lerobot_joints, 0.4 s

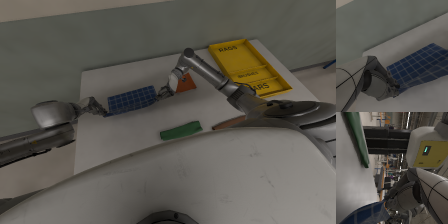R joints 28 37 -27 101 124 -91 -131, 460 -75 933, -1 87 -50, -94 16 30, 0, tips 17 41 136, 27 55 136, 8 52 136, -11 47 60. L joints 35 75 -70 144 21 -65 95, 458 223 935, -8 -21 -97, -100 -1 9, 0, tips 17 -42 136, 27 -52 135, 8 -52 136, -11 -47 60. Torso joints 784. Base. Camera 113 -19 1462, 41 -14 -90, -31 -95 0
{"right_j1.pos": 27.7, "right_j2.pos": 37.3, "right_j3.pos": -27.4, "right_j4.pos": 101.0, "right_j5.pos": 124.3, "right_j6.pos": -91.3, "right_j7.pos": -131.4, "right_grip.pos": 0, "right_thumb_x.pos": 16.9, "right_thumb_y.pos": 41.4, "right_thumb_z.pos": 135.5, "right_index_x.pos": 27.2, "right_index_y.pos": 55.0, "right_index_z.pos": 136.0, "right_middle_x.pos": 8.1, "right_middle_y.pos": 51.9, "right_middle_z.pos": 135.8, "right_ring_x.pos": -10.8, "right_ring_y.pos": 47.0, "right_ring_z.pos": 60.2, "left_j1.pos": 35.2, "left_j2.pos": 74.9, "left_j3.pos": -70.4, "left_j4.pos": 144.0, "left_j5.pos": 20.9, "left_j6.pos": -64.8, "left_j7.pos": 95.2, "left_grip.pos": 0, "left_thumb_x.pos": 17.0, "left_thumb_y.pos": -41.8, "left_thumb_z.pos": 135.5, "left_index_x.pos": 26.6, "left_index_y.pos": -52.1, "left_index_z.pos": 135.0, "left_middle_x.pos": 7.8, "left_middle_y.pos": -52.5, "left_middle_z.pos": 136.2, "left_ring_x.pos": -10.7, "left_ring_y.pos": -46.8, "left_ring_z.pos": 60.3, "t1.pos": 784.4, "forward.pos": 0.0, "left.pos": 0.0, "turn_left.pos": 0.0}

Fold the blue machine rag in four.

{"right_j1.pos": 29.6, "right_j2.pos": 36.0, "right_j3.pos": -27.7, "right_j4.pos": 95.7, "right_j5.pos": 125.2, "right_j6.pos": -91.4, "right_j7.pos": -128.5, "right_grip.pos": 0, "right_thumb_x.pos": 19.8, "right_thumb_y.pos": 63.8, "right_thumb_z.pos": 127.6, "right_index_x.pos": 23.2, "right_index_y.pos": 45.0, "right_index_z.pos": 132.1, "right_middle_x.pos": 5.7, "right_middle_y.pos": 42.3, "right_middle_z.pos": 130.5, "right_ring_x.pos": -10.8, "right_ring_y.pos": 46.3, "right_ring_z.pos": 60.3, "left_j1.pos": 39.3, "left_j2.pos": 73.8, "left_j3.pos": -70.1, "left_j4.pos": 139.7, "left_j5.pos": 29.8, "left_j6.pos": -63.0, "left_j7.pos": 92.0, "left_grip.pos": 0, "left_thumb_x.pos": 20.0, "left_thumb_y.pos": -64.9, "left_thumb_z.pos": 126.7, "left_index_x.pos": 22.9, "left_index_y.pos": -42.8, "left_index_z.pos": 132.0, "left_middle_x.pos": 6.0, "left_middle_y.pos": -43.5, "left_middle_z.pos": 131.0, "left_ring_x.pos": -10.7, "left_ring_y.pos": -46.2, "left_ring_z.pos": 60.6, "t1.pos": 784.4, "forward.pos": 0.0, "left.pos": 0.1, "turn_left.pos": 0.0}
